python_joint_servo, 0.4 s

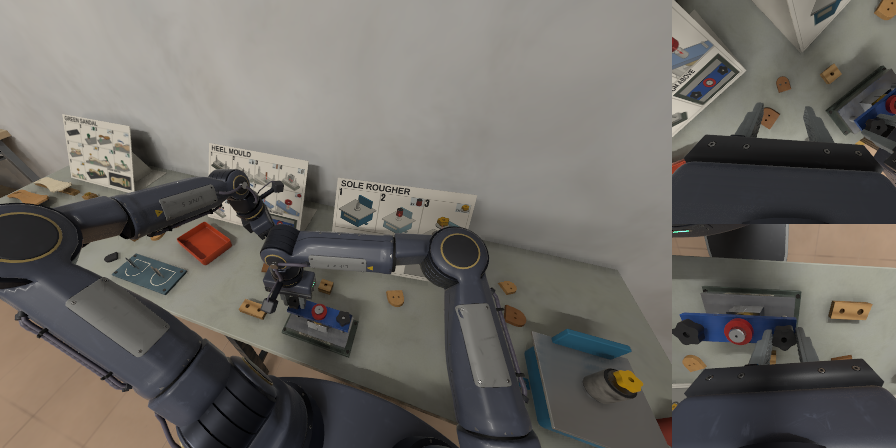R joints -26 77 63 81 112 -86 -87, 305 219 121, 0 0 -100, -12 99 0, 33. L joints 71 26 67 101 148 -57 -43, 456 336 178, 24 -25 -94, -72 -70 0, 58. Torso joints 514. Base. Camera 50 27 710, 67 21 -71, 30 -95 0
right.servo_j([-0.460, 1.344, 1.097, 1.413, 1.959, -1.496, -1.526])
right.gripper.move(0.033)
left.servo_j([1.243, 0.448, 1.165, 1.760, 2.583, -0.988, -0.747])
left.gripper.move(0.058)
torso.move(0.514)
base.move(0.000, 0.000, 0.000)

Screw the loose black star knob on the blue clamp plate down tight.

right.servo_j([-0.503, 1.278, 0.987, 1.405, 2.056, -1.429, -0.676])
right.gripper.move(0.000)
left.servo_j([1.242, 0.448, 1.165, 1.760, 2.583, -0.988, -0.746])
